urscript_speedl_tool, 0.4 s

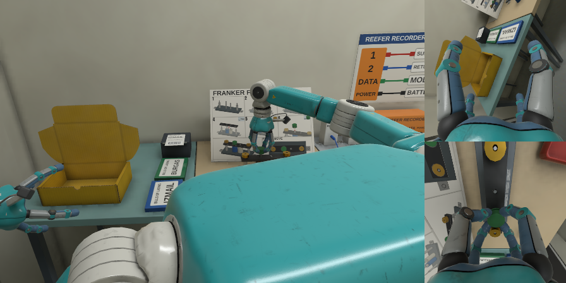R 165 434 931, 0 100 0, -69 0 -73, 23, tips 0 -17 121, 19 0 122, 0 19 122, -18 0 122. L -366 349 517, 38 37 85, 87 19 -46, 126, tips 0 73 123, 73 0 123, 0 -73 123, -73 0 123. Base. Camera 532, -1 40 92, 100 3 0

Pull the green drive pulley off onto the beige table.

speedl(in_tool([0.076, 0.038, -0.048, 0.00, 0.00, 0.00]), a=5) # right
rq_move(238) # right
set_thumb([0.000, 0.000, 0.000]) # right
set_index([0.000, 0.000, 0.000]) # right
set_middle([0.000, 0.000, 0.000]) # right
set_ring([0.000, 0.000, 0.000]) # right
speedl(in_tool([0.000, 0.000, 0.000, 0.00, 0.00, 0.00]), a=5) # left
rq_move(0) # left
set_thumb([0.000, 0.000, 0.000]) # left
set_index([0.000, 0.000, 0.000]) # left
set_middle([0.000, 0.000, 0.000]) # left
set_ring([0.000, 0.000, 0.000]) # left
set_base([0.000, 0.000, 0.000])
